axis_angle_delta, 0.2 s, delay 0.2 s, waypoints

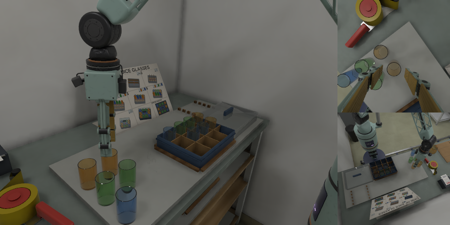R 720 426 982, 0 0 -100, 71 -71 0, 76. Camera 202 780 1363, 57 -72 -40, -77 -64 5

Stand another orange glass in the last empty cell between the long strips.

position: 0.0 0.0 -2.1; rotation: -0.82 -0.45 -0.36 0.1
